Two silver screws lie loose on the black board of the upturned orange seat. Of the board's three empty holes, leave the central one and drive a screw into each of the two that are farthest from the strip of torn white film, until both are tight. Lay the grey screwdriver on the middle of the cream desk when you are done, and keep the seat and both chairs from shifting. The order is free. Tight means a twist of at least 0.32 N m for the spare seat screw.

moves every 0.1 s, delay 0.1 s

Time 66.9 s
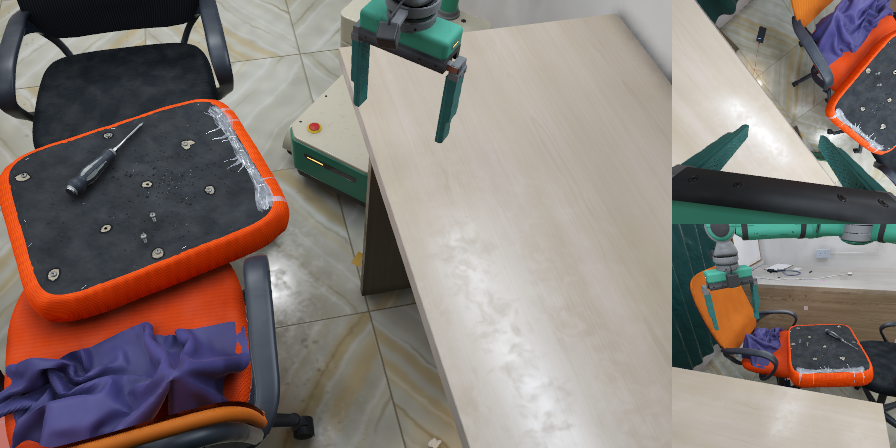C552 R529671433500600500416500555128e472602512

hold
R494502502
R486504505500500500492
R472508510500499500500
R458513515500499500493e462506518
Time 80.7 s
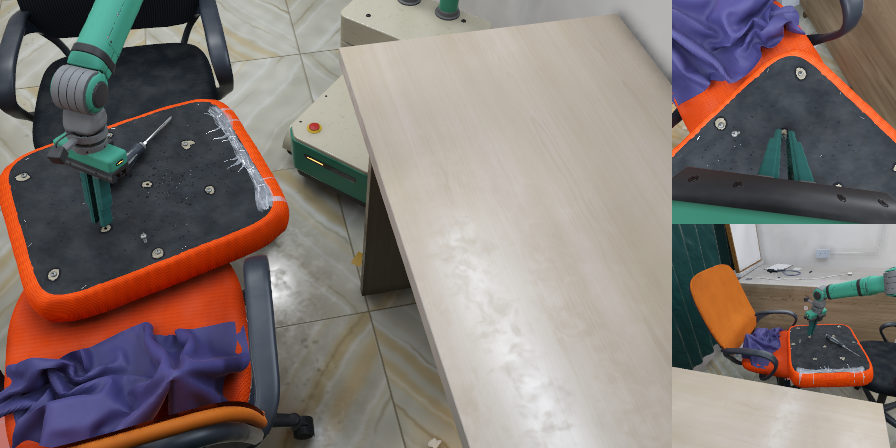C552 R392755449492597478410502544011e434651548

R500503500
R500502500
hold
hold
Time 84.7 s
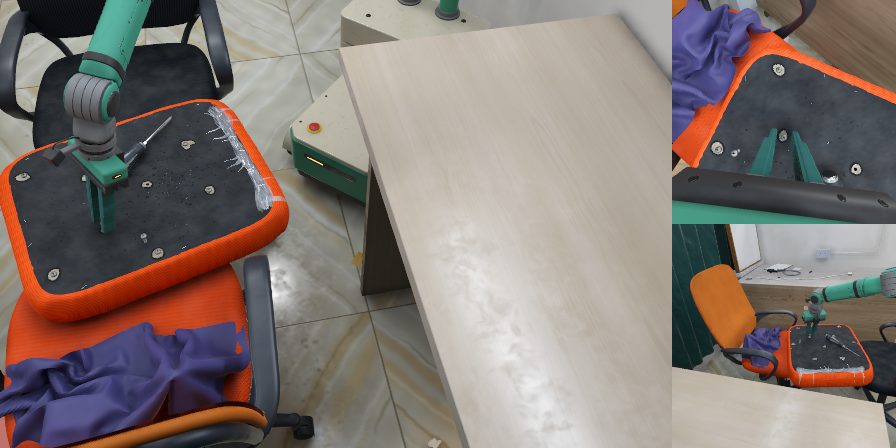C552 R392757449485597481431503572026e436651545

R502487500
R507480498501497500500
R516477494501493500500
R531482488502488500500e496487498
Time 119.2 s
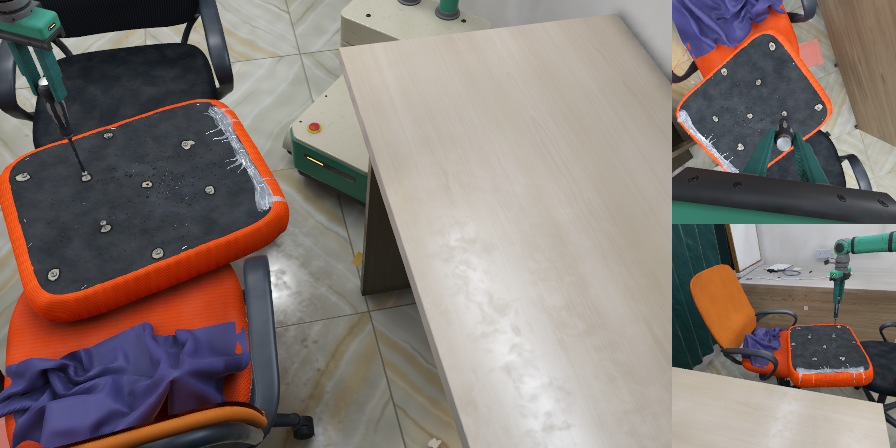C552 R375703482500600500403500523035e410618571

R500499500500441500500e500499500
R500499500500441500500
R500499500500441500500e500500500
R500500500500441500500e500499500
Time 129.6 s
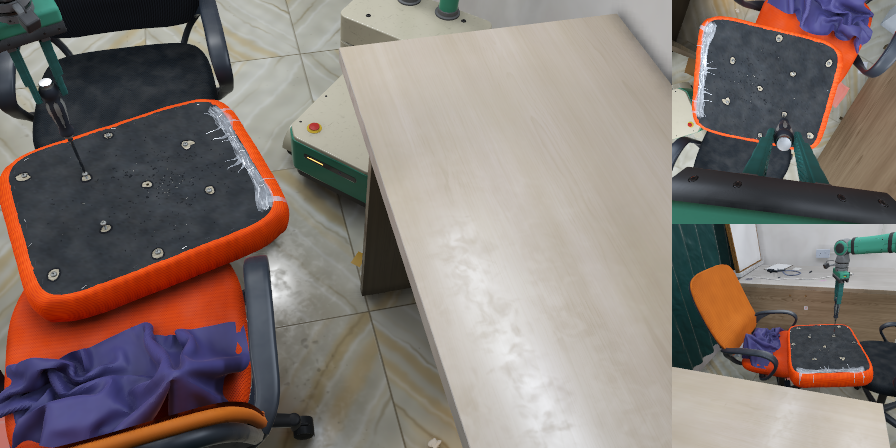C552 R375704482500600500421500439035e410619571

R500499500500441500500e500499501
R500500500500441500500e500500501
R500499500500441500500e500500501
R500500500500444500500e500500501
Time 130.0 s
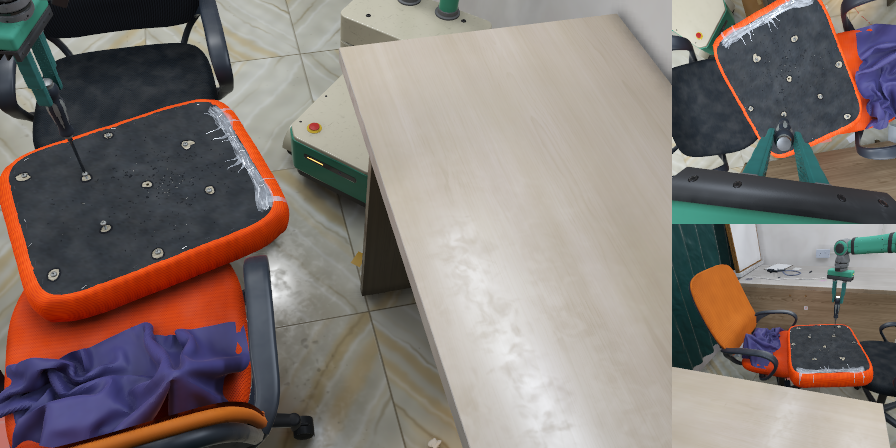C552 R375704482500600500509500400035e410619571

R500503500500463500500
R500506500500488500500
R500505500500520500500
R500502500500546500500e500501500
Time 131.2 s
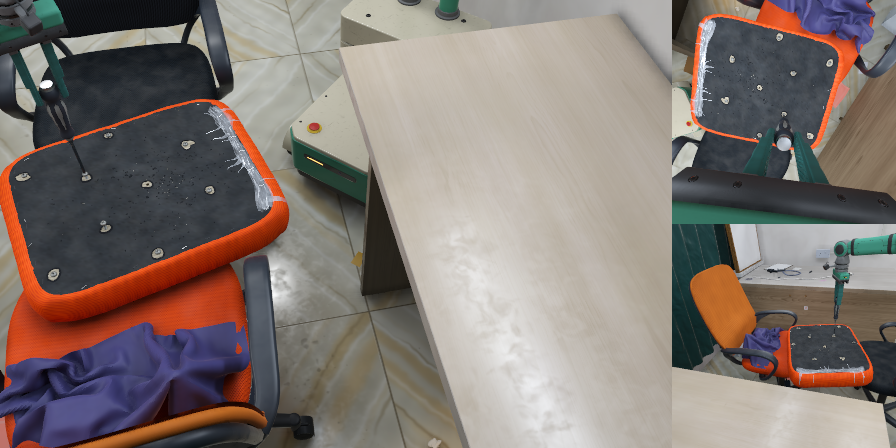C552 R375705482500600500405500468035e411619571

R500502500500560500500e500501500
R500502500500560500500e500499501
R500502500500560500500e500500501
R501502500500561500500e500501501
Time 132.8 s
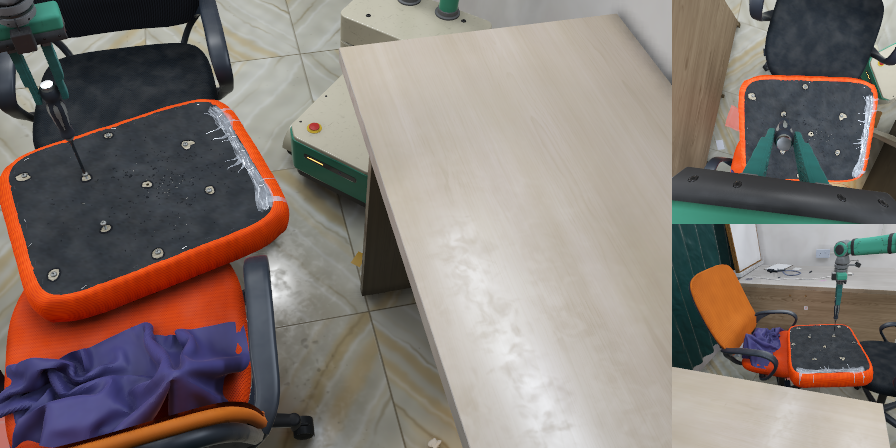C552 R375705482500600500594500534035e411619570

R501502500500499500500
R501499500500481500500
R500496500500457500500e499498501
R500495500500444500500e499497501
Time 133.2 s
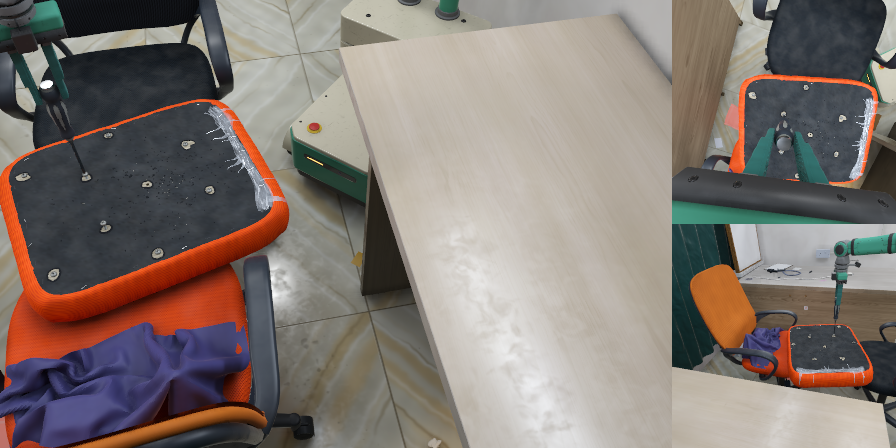C552 R375705482500600500589500545035e410619571

R500496500500441500500e500498500
R500499500500442500500e500500499
R500499500500443500500e500500499
R500500500500443500500e500500499
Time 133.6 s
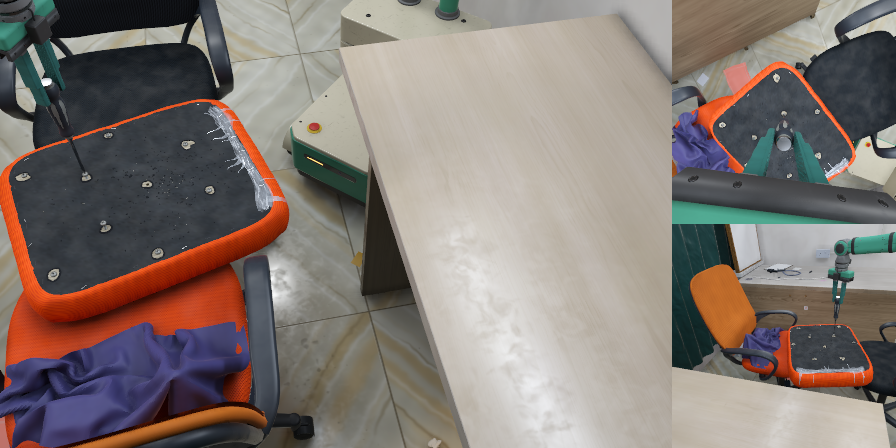C552 R375704482500600500514500599035e410619571

R500499500500442500500e500500499
R500499500501441500500e501500499
R500499500501441500500e500500499
R500500500500441500500
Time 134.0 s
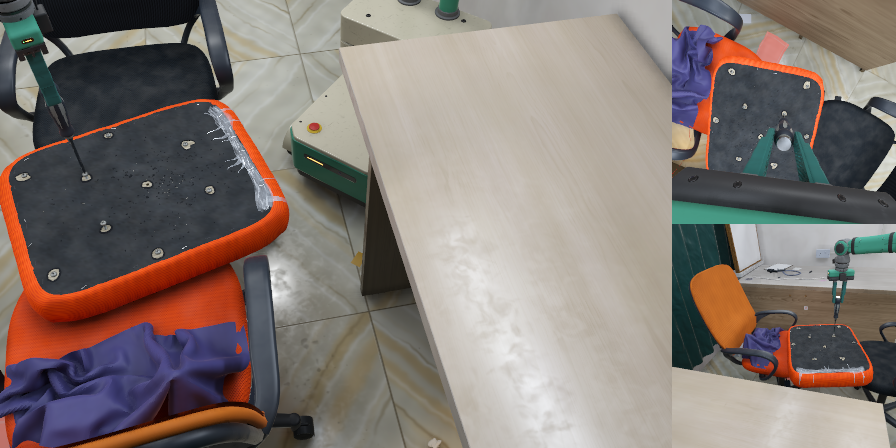C552 R375704482500600500433500574035e410619571

R499500500500441500500e500500501
R500500500500440500500e500499500
R500499499500440500500e500499500
R500499500500441500500e500500501
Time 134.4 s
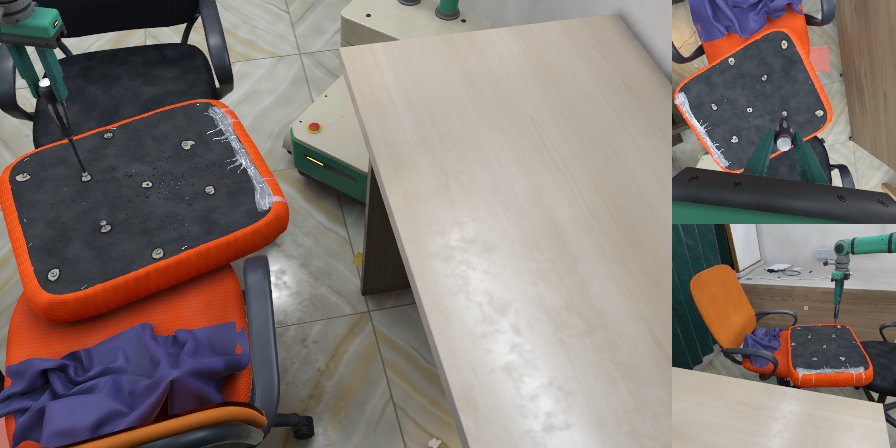C552 R375704482500600500400500505035e410619571

R500499500500441500500e500500501
R500499500500441500500e500500501
R500500500500441500500e500500501
R500500500500441500500e500500501
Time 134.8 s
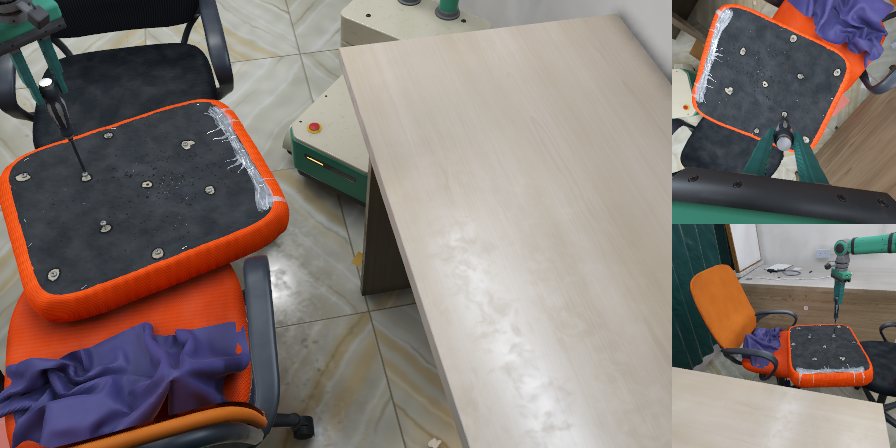C552 R375704482500600500442500419035e410619571

R500499500500441500500e500500501
R500499500499440500500e500500501
R500500500499441500500e500500501
R500502500500459500500e500501500
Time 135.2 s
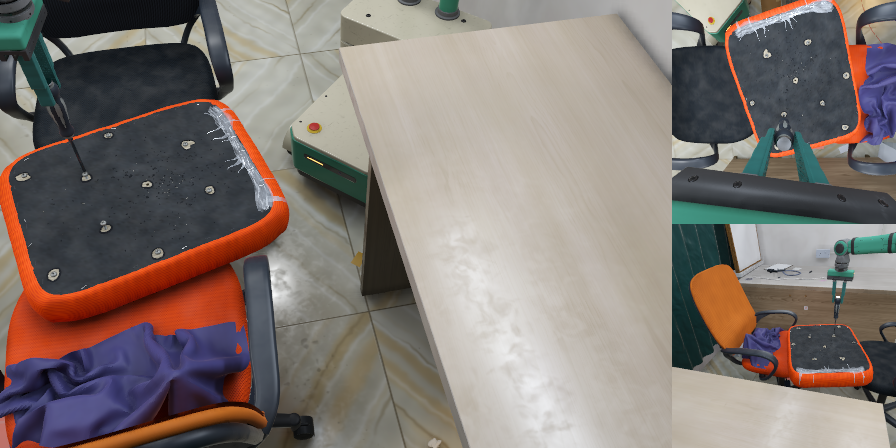C552 R375704482500600500527500404035e410619571

R500505500500483500500
R500505500500514500500
R500502500500541500500e500501500
R500502500500556500500e500500499
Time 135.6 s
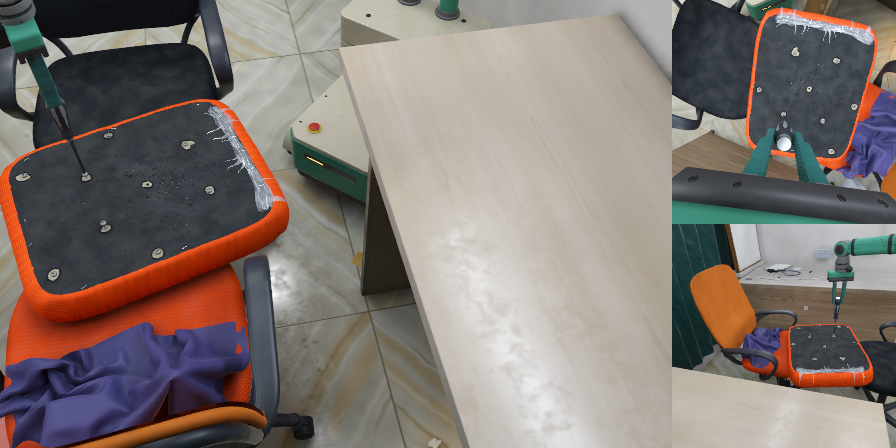C552 R375705482500600500542500409035e410620571

R500502500500560500500e500500499
R500502500500560500500e500501499
R500502500500560500500e500501499
R500502500500560500500e500501499
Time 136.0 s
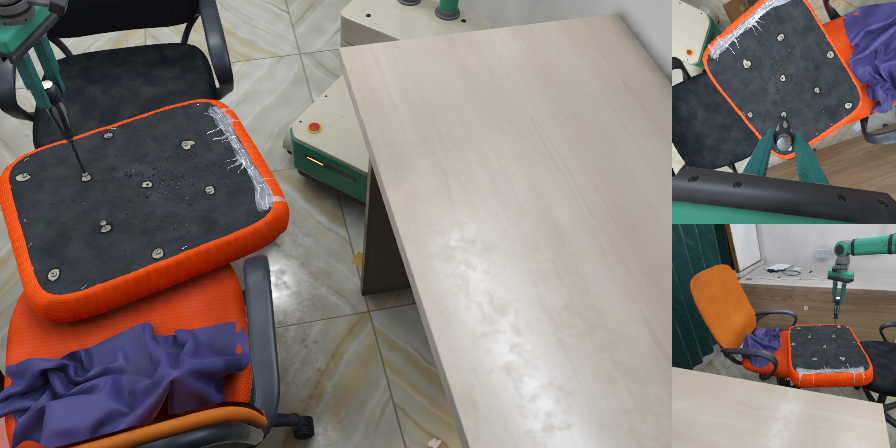C552 R375705482500600500450500414035e410620571

R500502500500560500500e500501499
R500502500500561500500e500501499
R501502500500561500500e500501499
R501502500500560500500e500501500
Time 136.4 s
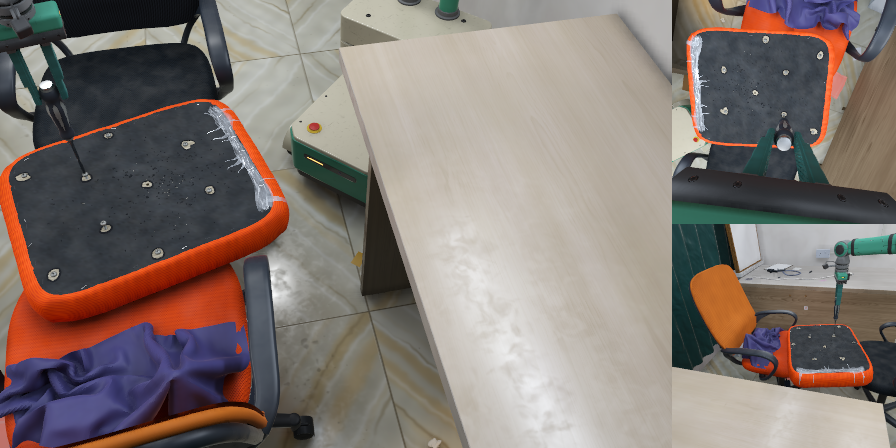C552 R375705482500600500401500485035e410620571

R500502500500560500500e500501500
R500502501500561499500e500501500
R500502501500561499500e500501500
R501502500500560500500e500501500
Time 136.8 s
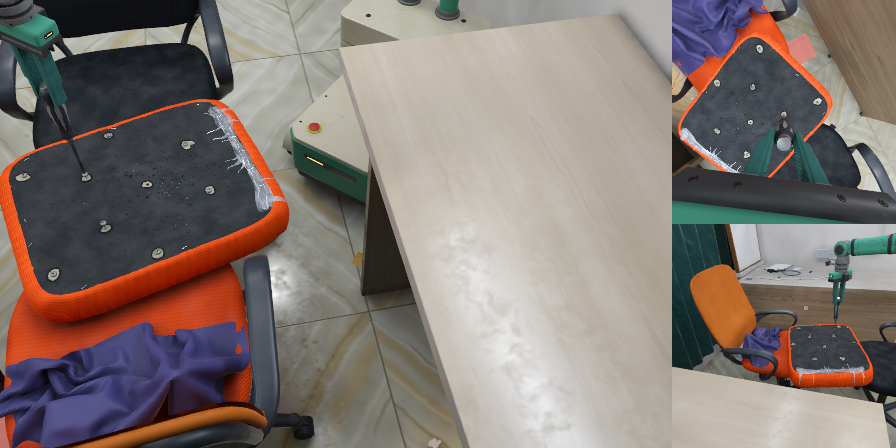C552 R375706482500600500419500559035e410620571

R501502500500560500500e500501499
R501502500500559500500e500501500
R500502500499558499500e500501500
R500502500499559499500e500501500
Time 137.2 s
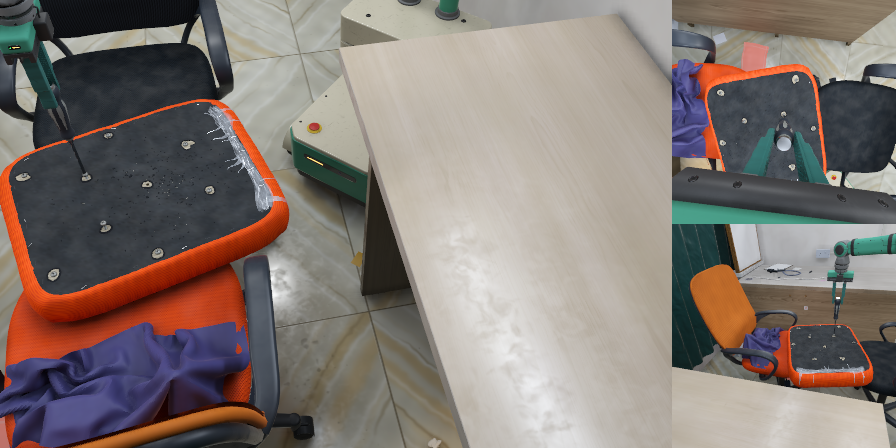C552 R375706482499600500494500600035e411620571

R501502500500560500500e500501500
R501502500500560500500e500501500
R501502500500560500500e500501501
R500502500500545500500e500501500
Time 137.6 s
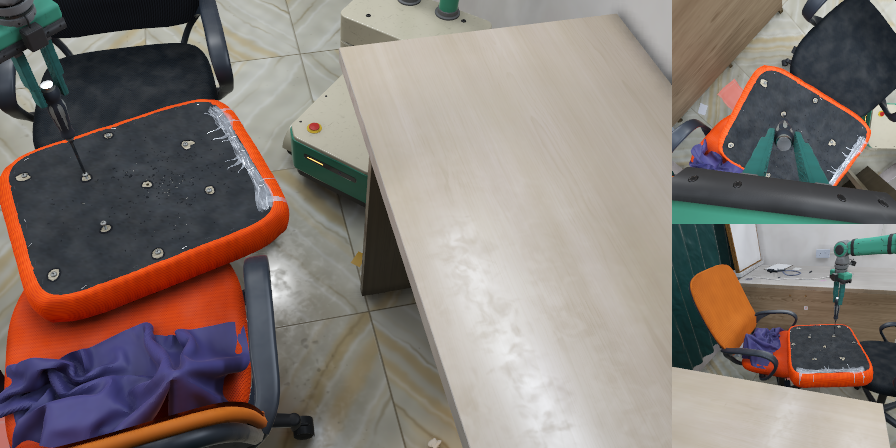C552 R375706482500600500573500568035e411620571

R500502500500521500500
R500502500
hold
hold
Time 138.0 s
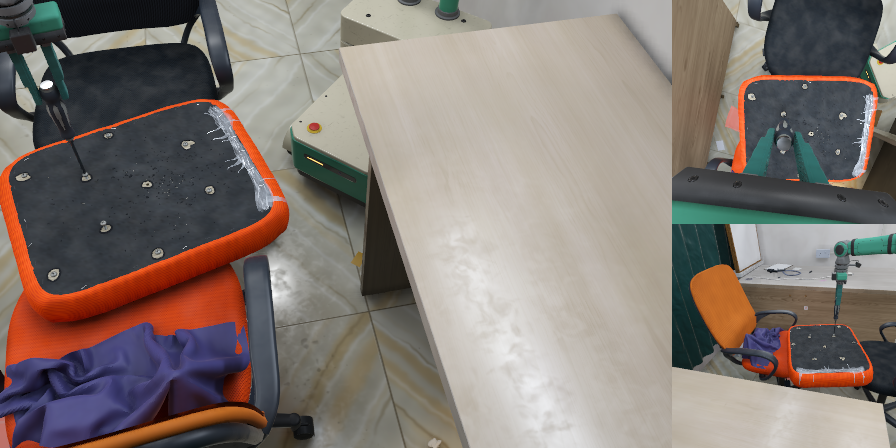C552 R375706482500600500594500534035e411620570

R500500500500485500500
R500496500500461500500e499498501
R500495500500446500500e499496501
R500496500500442500500e500498501
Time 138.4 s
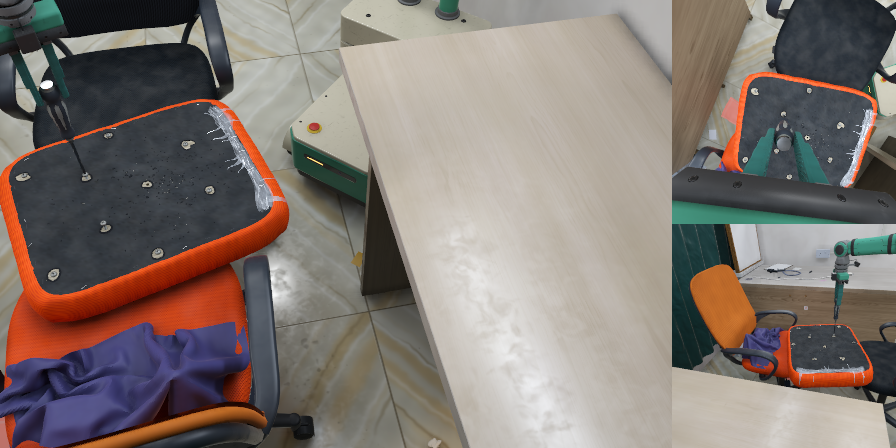C552 R375705482500600500574500567035e410619571

R500499500500442500500
R500499500500443500500e500500500
R500499500500443500500e500498499
R500499500500442500500e501499498
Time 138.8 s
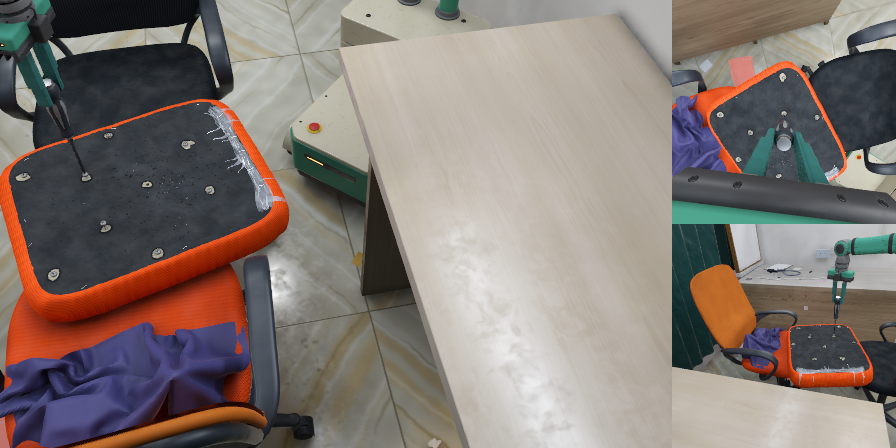C552 R375705482500600500508500600035e410619571

R500500500501441500500e501500499
R500500500500440500500e501500499
R500499500500441500500
R499499500500441500500e500500500
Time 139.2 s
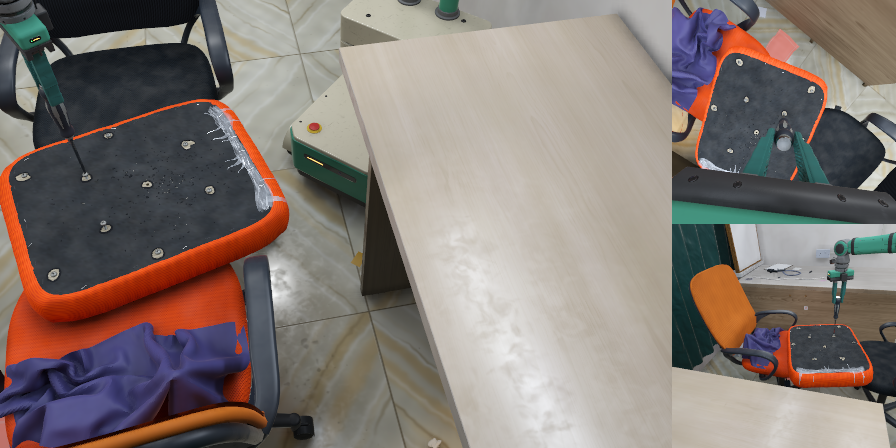C552 R375704482500600500428500569035e410619571

R500499499500441500500e500499499
R500499500500441501500e500499500
R500500500500440501500e500500501
R500500500500440500500
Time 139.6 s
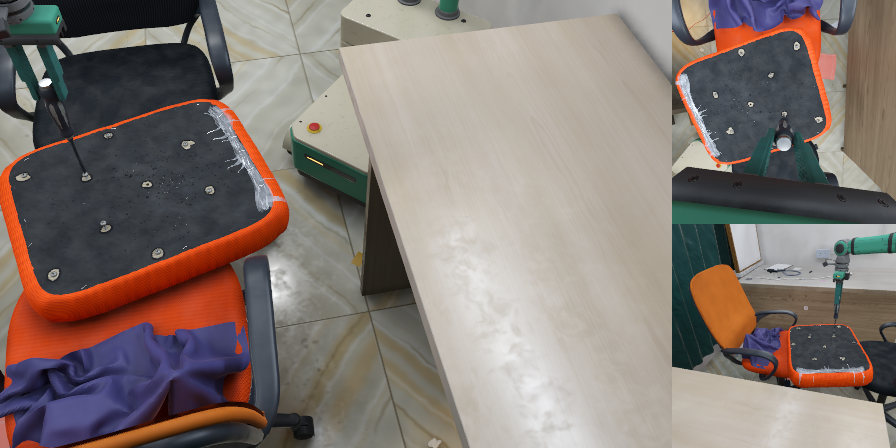C552 R375704482500600500401500488035e410619571

R500499500500441500500e500500500
R500499500500441500500e500498500
R500499500500441500500e500499500
R500500500500441500500
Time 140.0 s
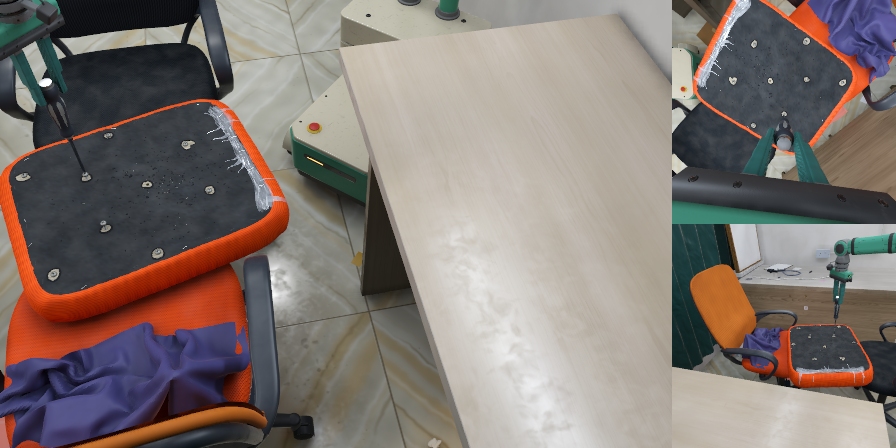C552 R375704482500600500448500415035e410619571

R500499500500441500500e500500500
R500499500500441500500e500498500
R500501499500454500500
R501505500500477500500
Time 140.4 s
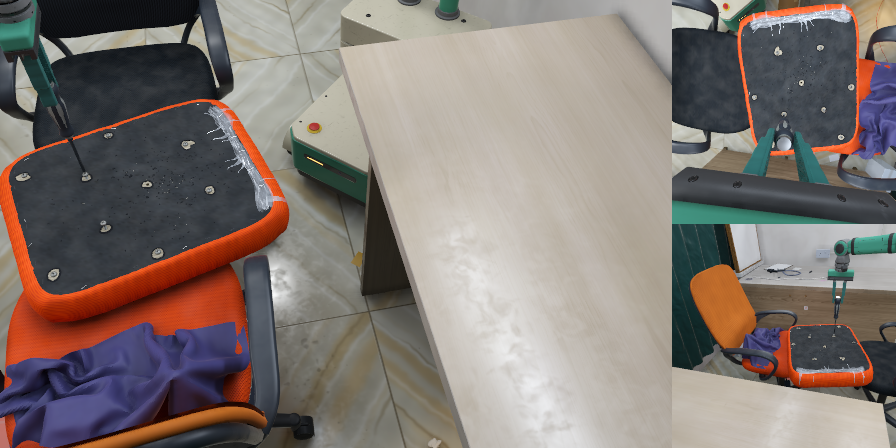C552 R375704482500600500533500406035e410619571

R501506500500507500500
R500503500500537500500e500500500
R499502500500554500500e500499500
R500502500500559500500e500500501
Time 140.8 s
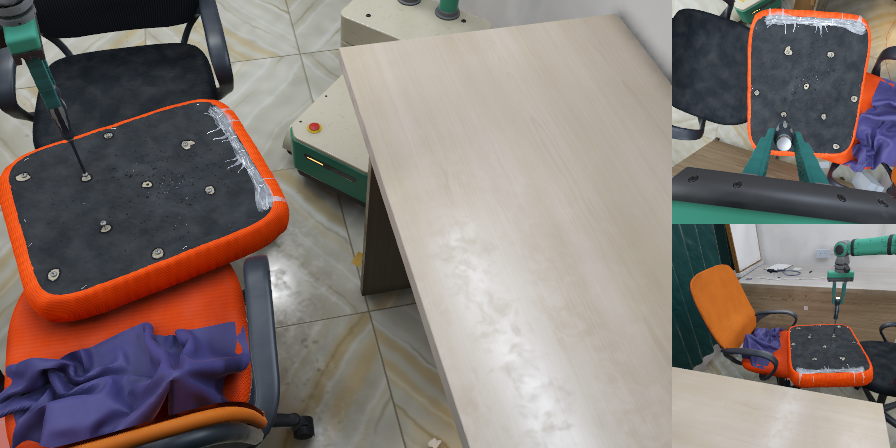C552 R375706482500600500518500402035e411620570

R500502500500560500500e500501501
R500502500500561500500e500501500
R500502500500561500500e500501500
R500502500500560500500e500501500
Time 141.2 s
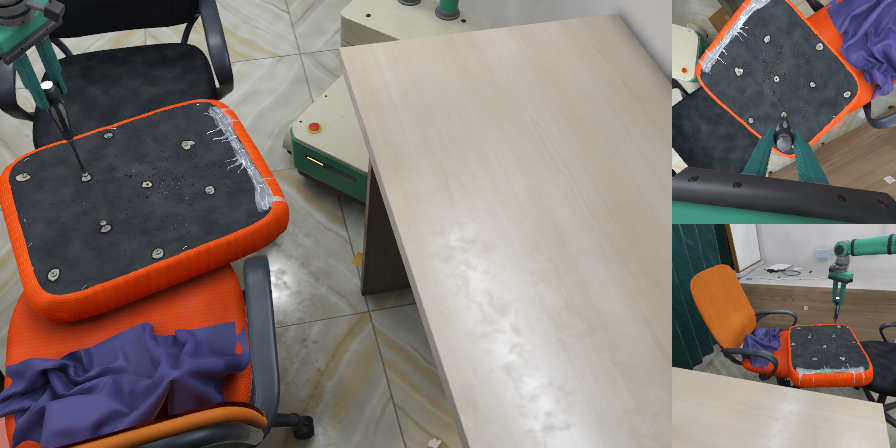C552 R375706482500600500444500417035e411620571

R500502500500560500500e500501500
R500502501500560500500e500501500
R500502501500560500500e500501500
R500502501500561500500e500501500
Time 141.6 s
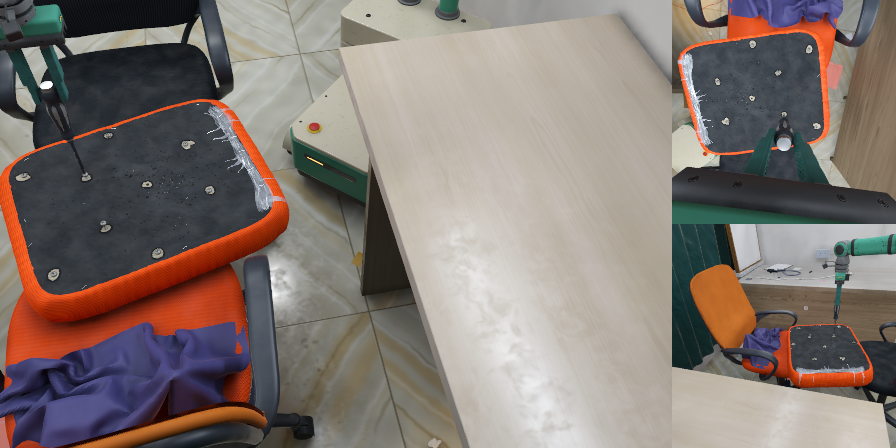C552 R375706482500600500400500502035e410620571

R500502500500561500500e501501499
R500502500500560500500e501501499
R500502500500560499500e500501499
R501502500500561500500e500501500
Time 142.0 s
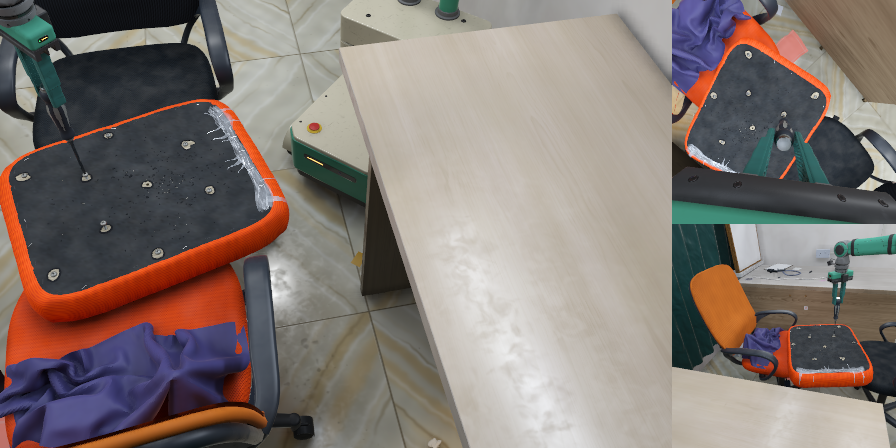C552 R375706482500600500431500572035e411620571

R501502500500560500500e500501500
R501502500500558499500e500501500
R500502500499558499500e500501501
R501502500500559500500e500501501
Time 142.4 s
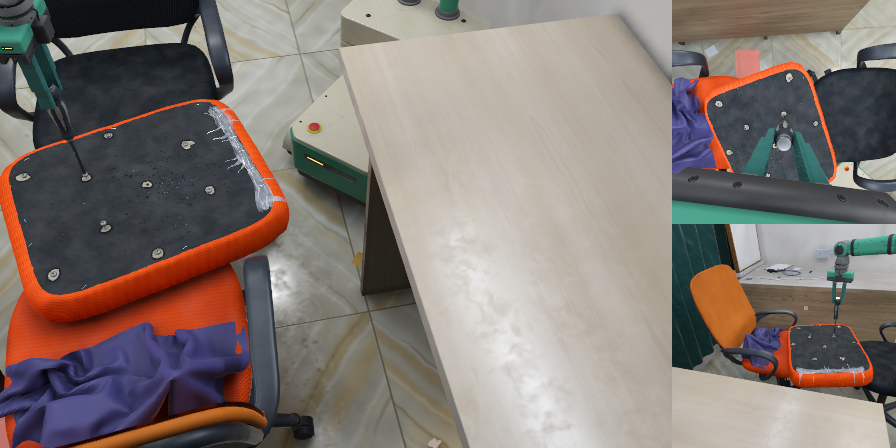C552 R375706482500600500511500599035e411620571

R500502500500560500500e500501501
R500502500500561500500e500501501
R500502500500550500500e500501501
R501502500500526500500
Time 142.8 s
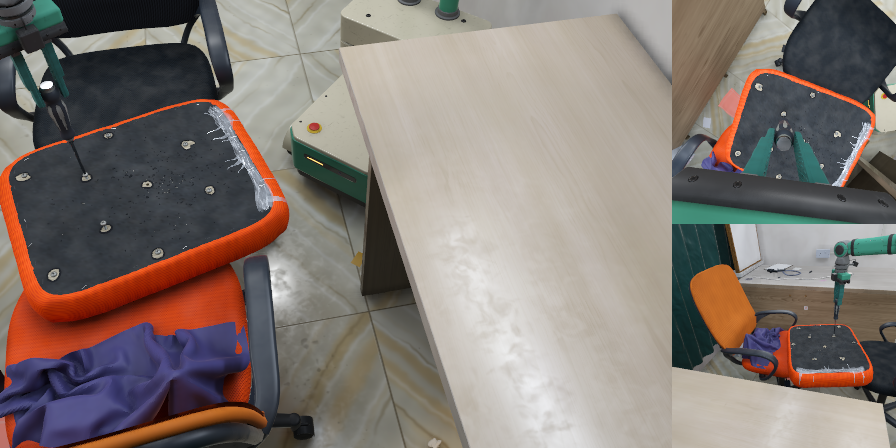C552 R375706482500600500584500554035e411620571

hold
hold
R500498500500476500500
R500495500500451500500e499497501
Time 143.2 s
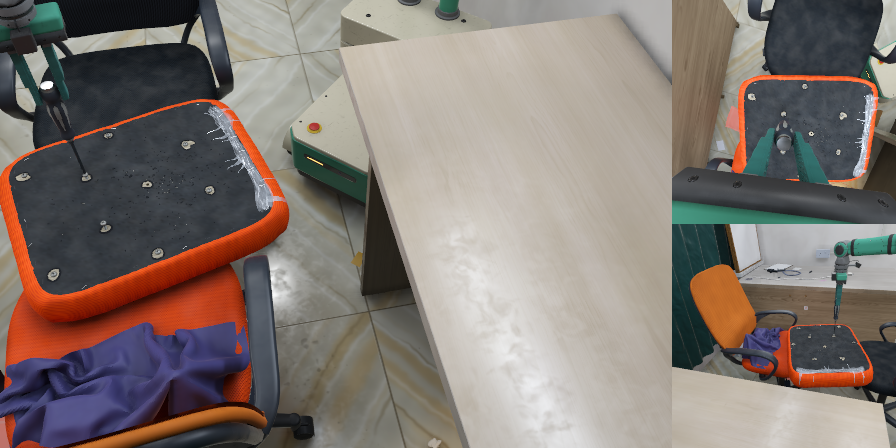C552 R375706482500600500594500534035e411620571

R500495500500442500500e500496500
R500497500500441500500e500498500
R500500500500442500500e500500499
R499500500500443500500e500500499
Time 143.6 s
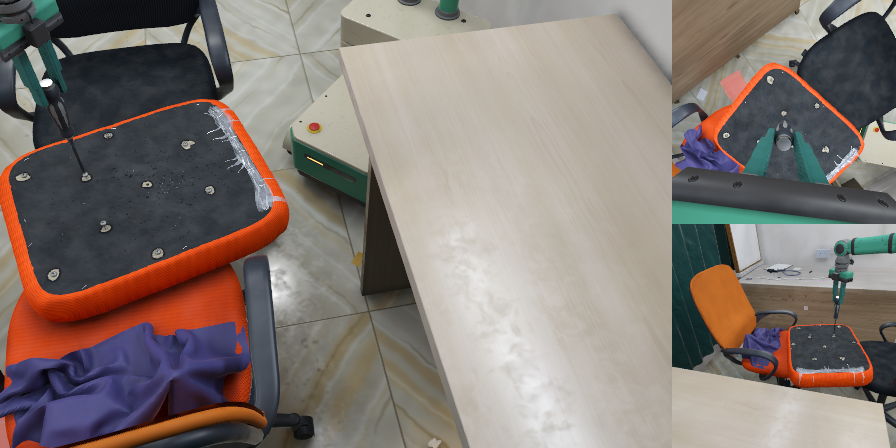C552 R375704482500600500531500595035e410619571

R500499500500443500500e501500499
R500499500501442500500e500500499
R500500500501441500500e500500499
R500500500500441500500
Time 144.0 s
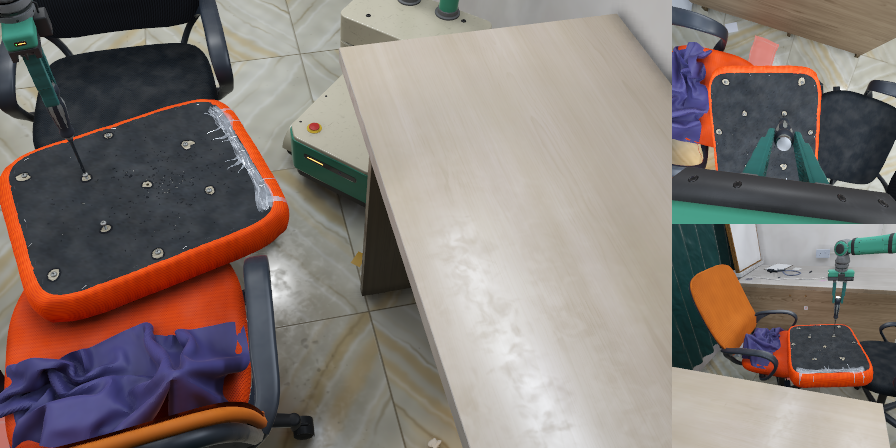C552 R375705482500600500457500590035e410619571

R500499500500441500500e500500501
R500499500500440500500e500498500
R500499500500440500500e500498500
R500499500500441500500
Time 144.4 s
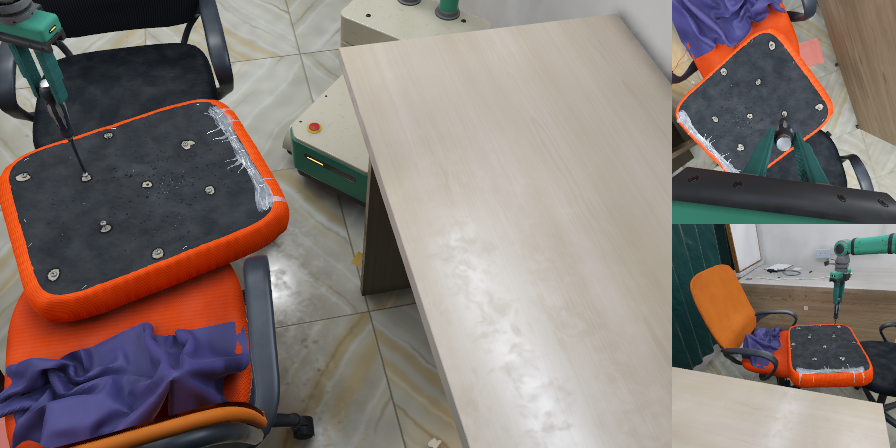C552 R375705482500600500401500512035e410620571

R500499500500441500500e500500500
R500500500500441500500e500499500
R500499499500441501500e500499501
R500499499500441501500e500500501
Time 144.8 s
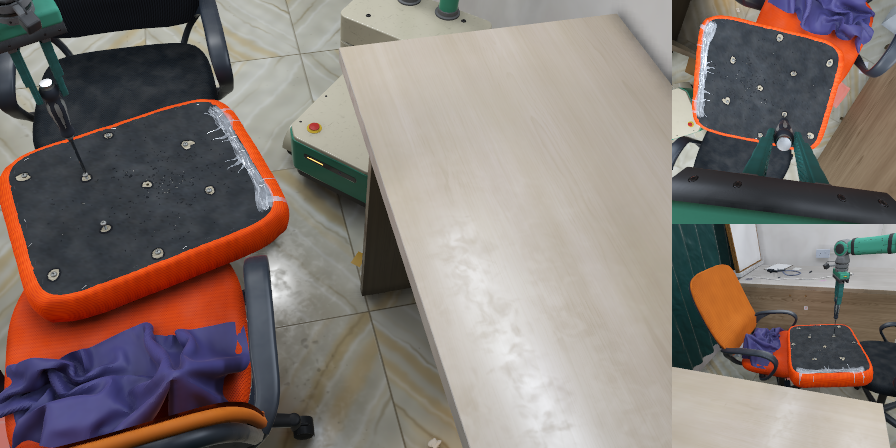C552 R375705482500600500428500430035e410620571

R500499500500441500500e500500501
R500500500500441499500e500500501
R500500500500440500500e500500501
R500500500500443500500e500500501
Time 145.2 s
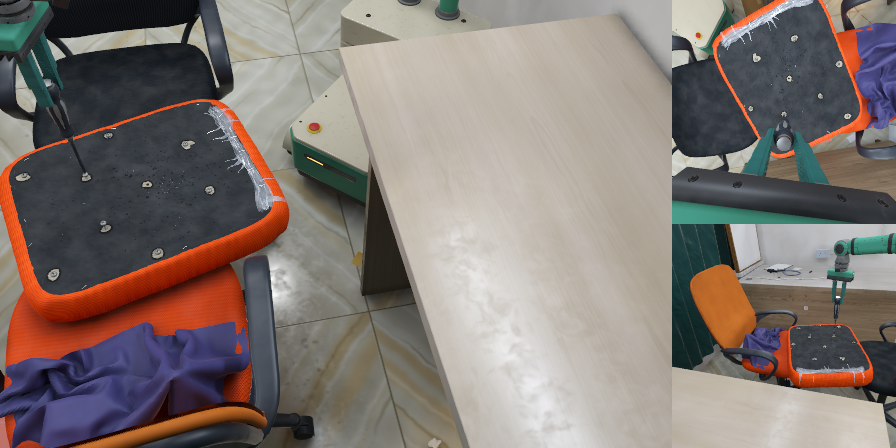C552 R375705482500600500509500400035e410620571

R500502500500463500500e500501500
R500506500500489500500
R500505500500520500500
R500502500500545500500e500501500
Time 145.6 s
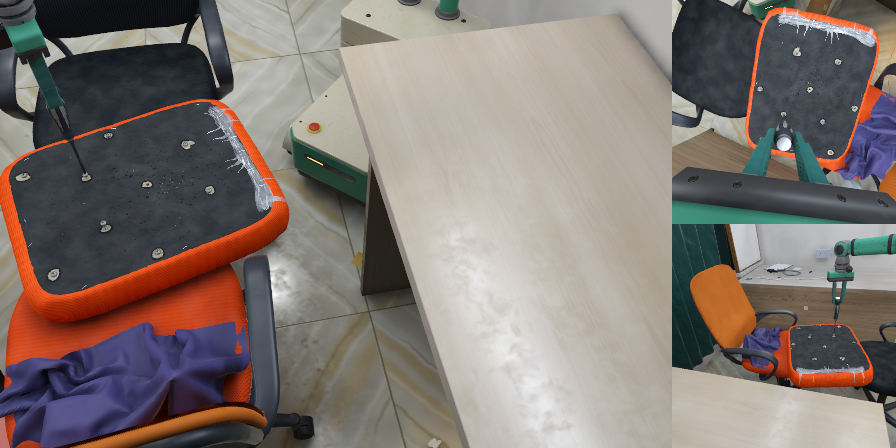C552 R375706482500600500546500411035e411621571

R500502500500557500500
R500502500500560500500e500501500
R500502500500560500500
R500502500500560500500e500500500
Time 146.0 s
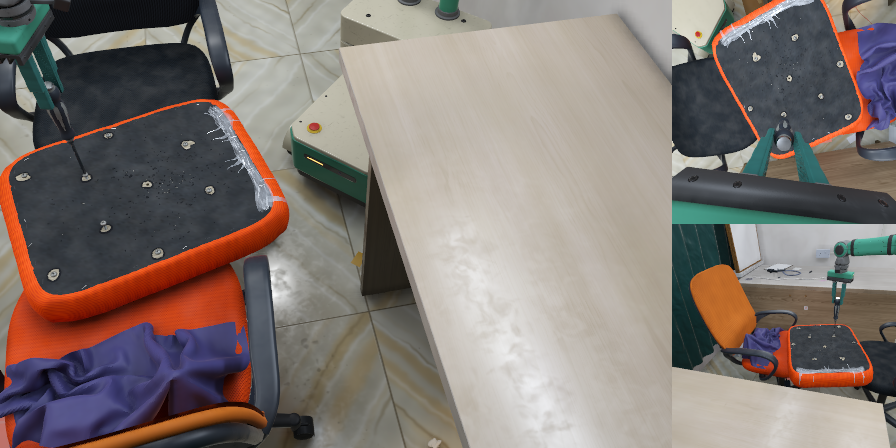C552 R375706482500600500466500406035e411621571

R500502500500561500500e500499500
R500502500500561500500e500500501
R500502500500560500500e500501501
R501502500500560500500e500501501
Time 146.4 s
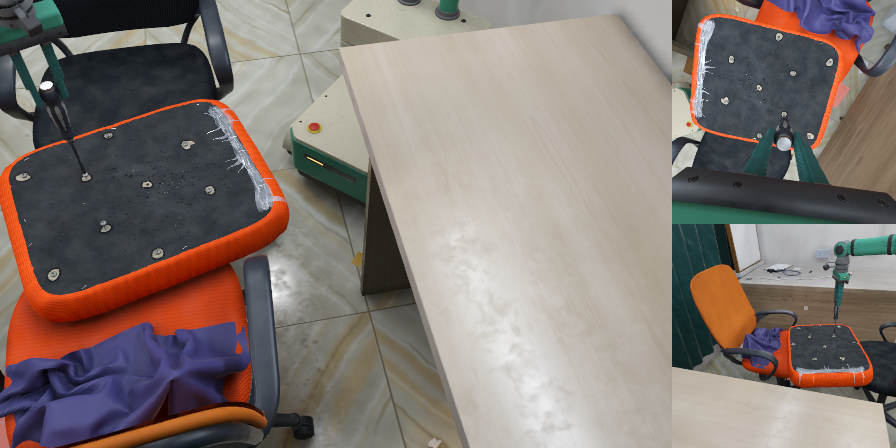C552 R375706482500600500409500458035e411620570

R501502500500560500500e500501501
R500502500500560500500e500501501
R500502501500560499500e500502501
R500502500500561500500e500501501
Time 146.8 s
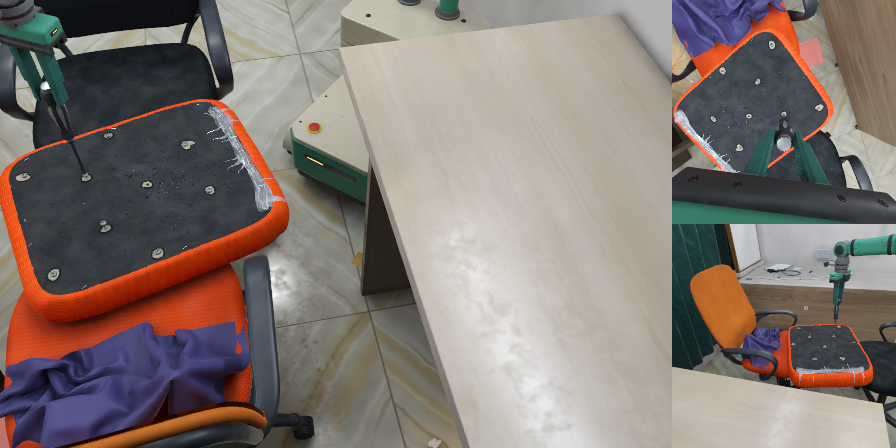C552 R375706482500600500415500553035e411621571

R501502500500561500500e500501500
R501502500500560500500e500501500
R501502500499559500500e500501501
R500502500499558500500e500501501
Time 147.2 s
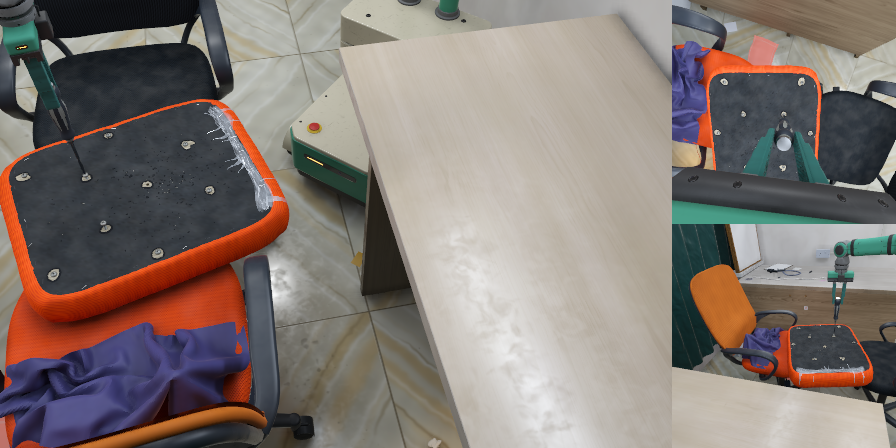C552 R375706482500600500488500599035e411620571

R500502500499558500500e500502500
R500502500500560500500e500502501
R501502500500560500500e500501501
R501502500499559500500e500501501
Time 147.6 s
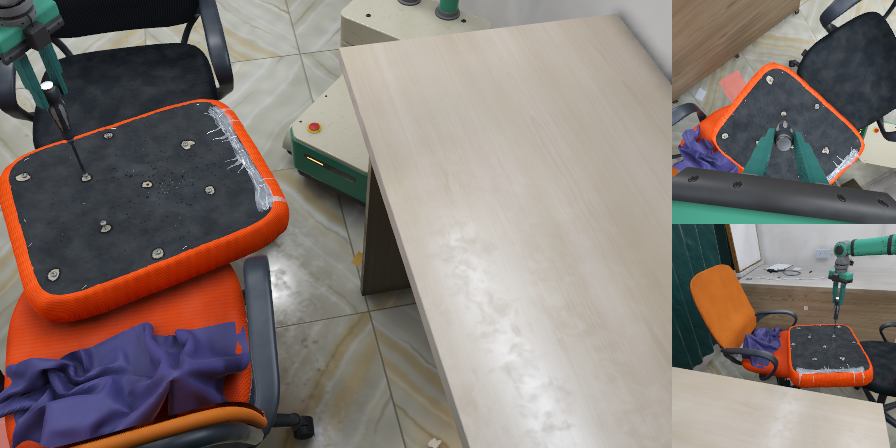C552 R375706482500600500569500573035e411621570

R500502500499540500500
R500502500500517500500
hold
R500502500500501500500
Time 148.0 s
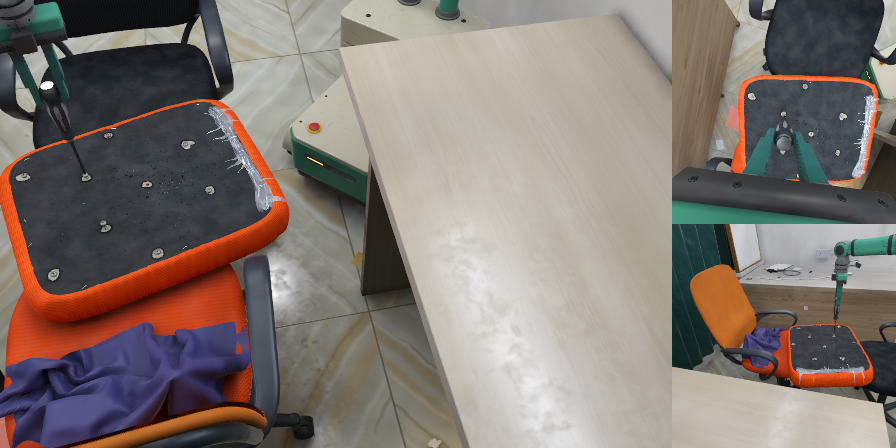C552 R375706482500600500594500534035e411621571

R500502500500499500500
R500499500500480500500
R500496500500457500500e499497501
R500495500500444500500e499496501
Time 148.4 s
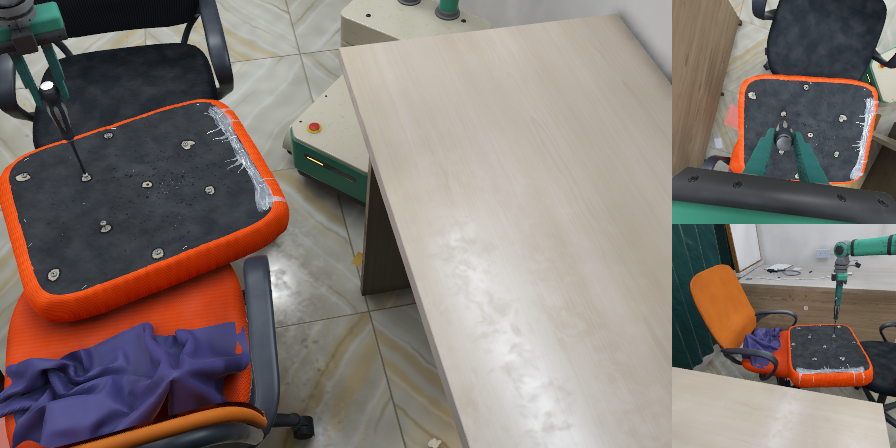C552 R375706482500600500585500553035e410620571

R500496500500441500500e500498500
R500498500500442500500e500499500
R500499500500443500500e500499499
R500500500500443500500e500500499
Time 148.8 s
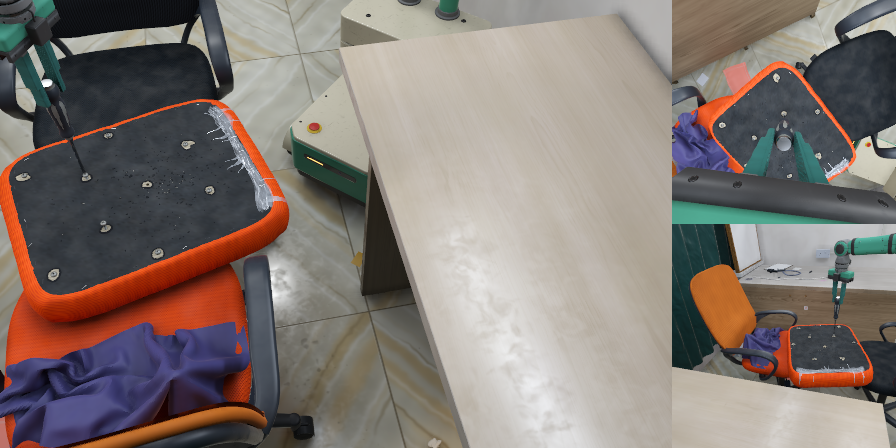C552 R375705482500600500525500597035e410620571

R500500500500442500500e500500499
R500499500500441500500e500500499
R500499500500441500500e500500499
R500499500500441500500e500500499
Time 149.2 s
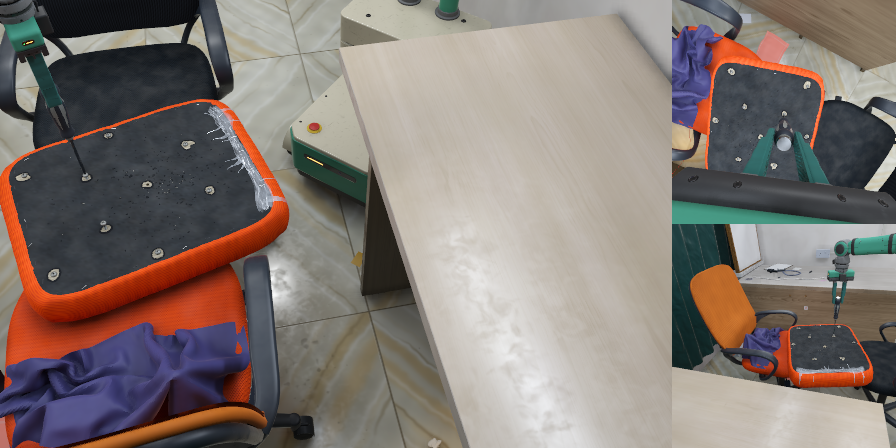C552 R375705482500600500442500581035e410620571

R500500500500440501500e500499499
R500500500500440501500e500499500
R500499500500441500500e500500499
R500499500500441500500e500500499
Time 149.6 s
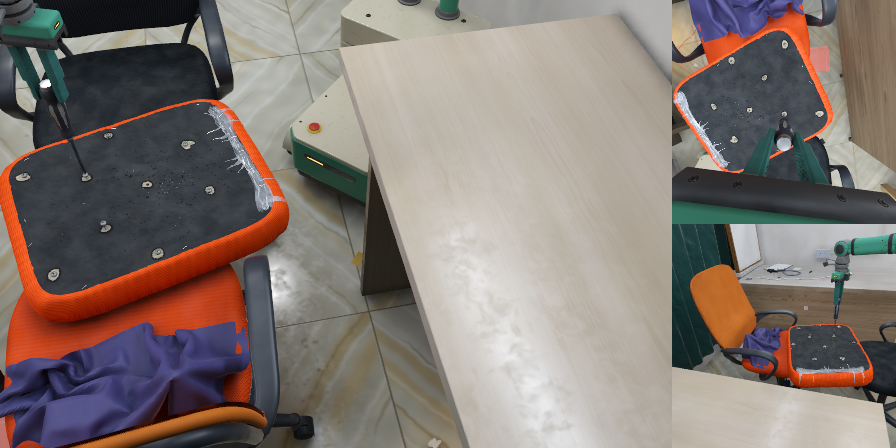C552 R375705482500600500400500505035e410620571

R500499500500441500500
R500499500500441501500e500500500
R500500500500441500500e500499500
R500500500500441500500e500499500
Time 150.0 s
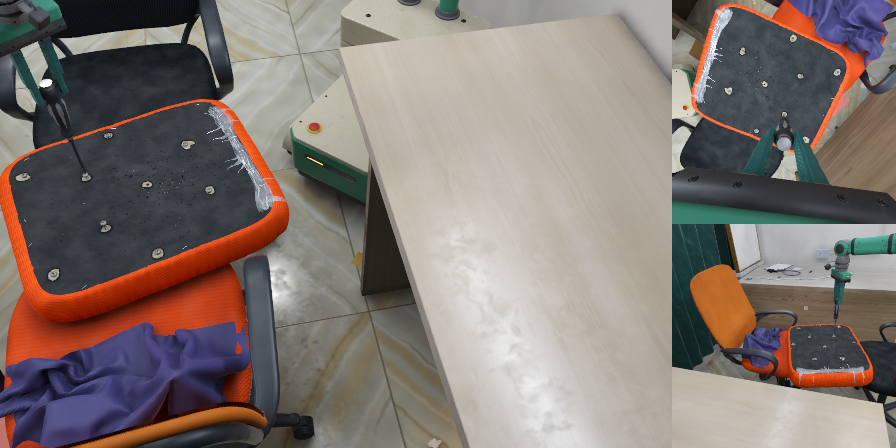C552 R375705482500600500433500426035e410620571

R500499500500441500500e500499500
R500499500500440500500e500499501
R500499500500441500500
R500502499500459500500
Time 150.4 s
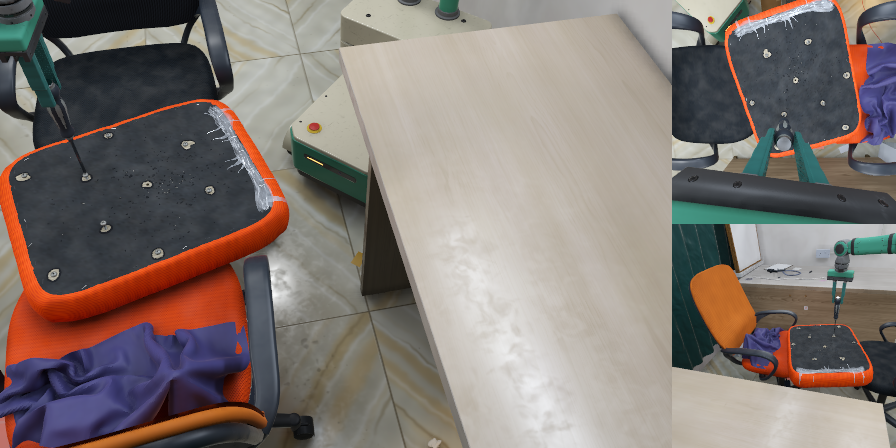C552 R375705482500600500516500401035e410620571

R500506500500483500500
R500506500500514500500e500501500
R500502500500541500500e500499500
R500502500500556500500
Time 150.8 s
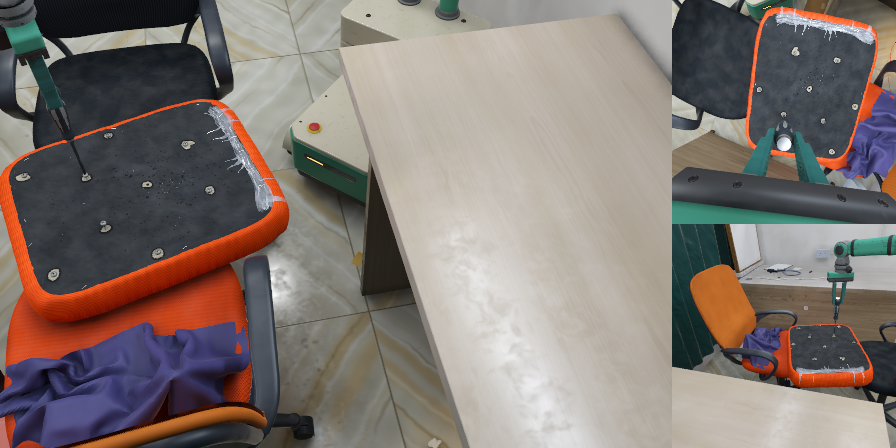C552 R375706482500600500542500409035e411621571

R500502500500560500500e500501500
R500502500500560500500
R500502500500560500500e500500500
R500502500500560500500
